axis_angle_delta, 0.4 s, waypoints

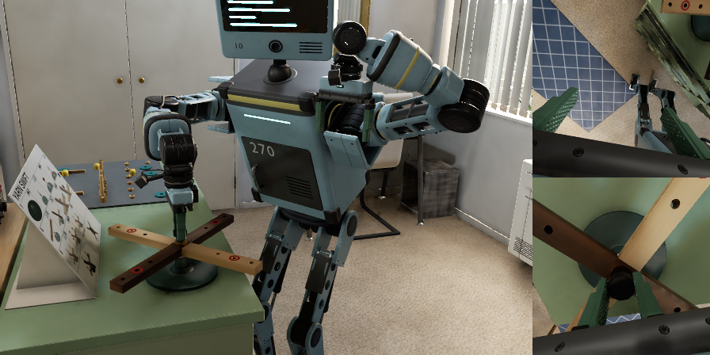R 558 55 115, 1 0 -100, -54 -84 0, 32. L 320 351 368, 0 -1 -100, 0 -100 1, 110. Base. Camera 1346 941 643, -75 -59 -31, -62 78 1

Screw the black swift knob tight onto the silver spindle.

right position: 0.0 0.0 0.0; rotation: 0.01 0.00 -1.00 48.6; gripper: 2.2
left position: 0.0 0.0 0.0
base: 0.0 0.0 0.0
